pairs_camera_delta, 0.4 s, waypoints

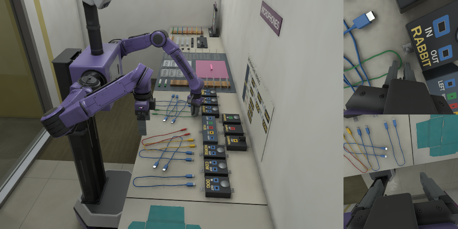R -107 40 1085, 0 84 54, -6 54 -84, 94. L 146 -5 1727, 0 84 54, 79 34 -52, 19. Base. Camera 951, 0 -84 -54

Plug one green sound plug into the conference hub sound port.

R: position x=-1 y=+0 z=+0 | L: position x=+0 y=+7 z=+4 rotation rx=-0.1 ry=+0.2 rz=-0.2 | base forward=+0 left=+0 turn_left=+0.0
